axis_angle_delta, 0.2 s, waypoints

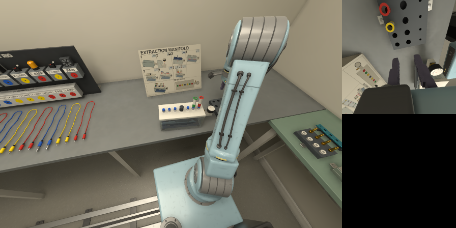R 468 -272 149, -1 0 -100, -100 7 1, 30. Base. Head -15 52. Camera 13 165 607, 60 -16 -79, -26 -97 0

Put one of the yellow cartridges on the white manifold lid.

position: 1.2 -3.6 -3.1; rotation: -0.13 -0.74 0.67 0.6
base: 0.0 0.0 0.0
